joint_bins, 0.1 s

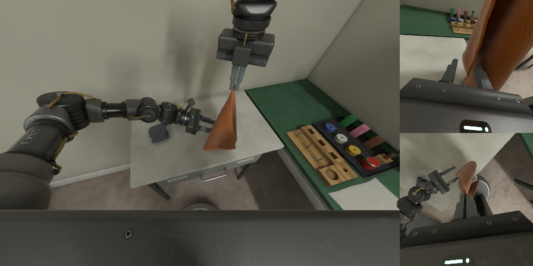R joints 139 14 -110 107 -69 43 23, 447 -98 1192, 0 0 -100, -34 -94 0, 3. L joints 76 27 -104 98 -9 17 66, 492 -61 943, -8 -94 -34, -100 9 0, 40. Torso joints 736. Base. Head 0 55. Camera 122 0 1421, 57 0 -82, 0 -100 0

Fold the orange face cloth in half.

128 128 128 128 128 128 128 0 127 128 129 128 128 127 128 93 128 128 128 128 128 128
